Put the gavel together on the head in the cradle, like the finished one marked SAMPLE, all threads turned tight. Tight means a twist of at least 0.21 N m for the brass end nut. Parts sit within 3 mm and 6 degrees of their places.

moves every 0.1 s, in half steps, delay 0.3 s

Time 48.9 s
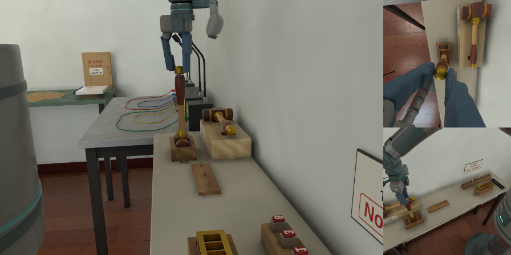C514 R494522495500600499596500471028e453407424

hold
hold
R499500498501492502500
R503500503503450501500
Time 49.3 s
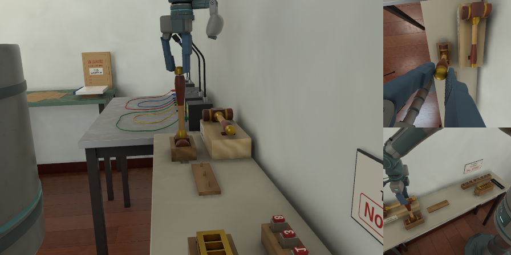C514 R494522495500600499596500471031e453408424

R503502512502406501500
R501500516502380500500
R494500516502374500500
R490496514502374500500
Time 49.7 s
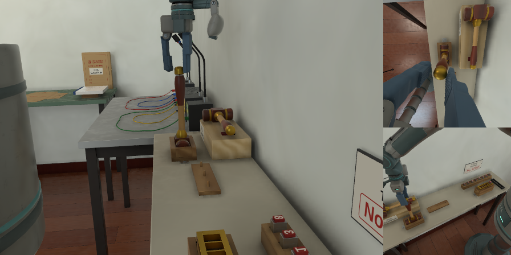C514 R494522495499600500599500484036e453408424

R486496509502376501500
R484498507501376498500
R482498503502374499500
R480498500500374500500
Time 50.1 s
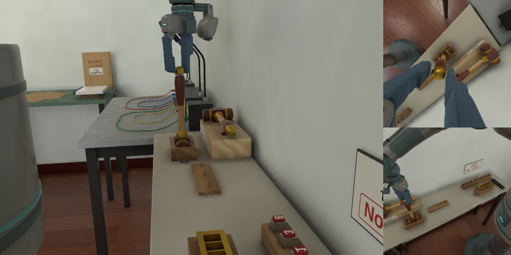C514 R494522499499600500576500565036e453411425

R481496496500376502500
R482496493500376502500
R485496488502374500500
R486496484502374501500
